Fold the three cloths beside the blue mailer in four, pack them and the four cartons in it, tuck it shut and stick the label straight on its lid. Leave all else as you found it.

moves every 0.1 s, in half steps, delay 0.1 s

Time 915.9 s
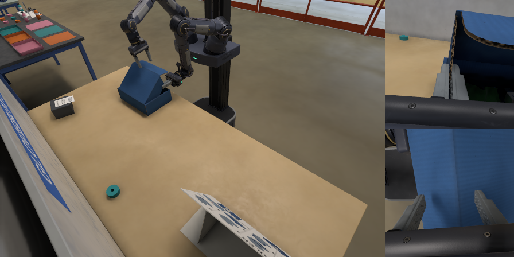C545 R417661557521598493432509427073e440579627 L441686530434501425425497566003e476608562

R503498501
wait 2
R501502502
R501508502
R503512503
R503510503499500498497
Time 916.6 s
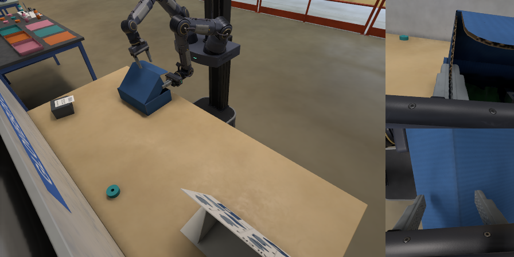C545 R418662557521598493432509427073e440579627 L441686530434501425425497566003e476608562

R503508501
R501510502
R501510502
R501510502
R501510502
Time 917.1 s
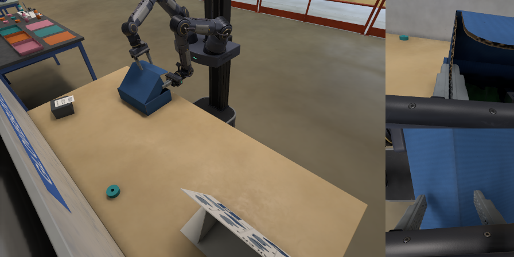C545 R418665557522597493432510427070e439580627 L441686530434501425425497566003e476608562

R501510504
R503510503
R503510501
R501510502
hold
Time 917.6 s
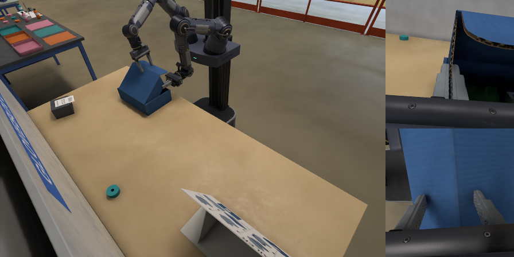C545 R418668557522597493432510427070e439581626 L441686530434501425425497566003e476608562

hold
L503500501502498499510
L503500501502498499508
hold
hold
hold
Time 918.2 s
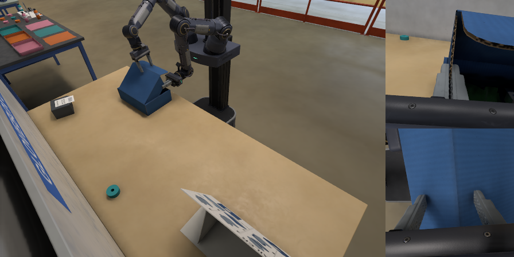C545 R418668557522597493432510427070e439581626 L441686530434501425425497566003e476608562

hold
L499498503500500500512
hold
L501498502
hold
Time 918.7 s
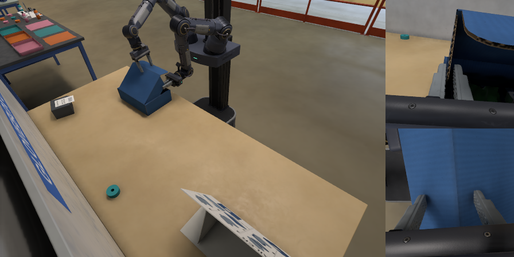C545 R418668557522597493432510427070e439581626 L441686530435502424424497565021e476608562

hold
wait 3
L504498505
R501500504 L508498510
L514498517
L522498522
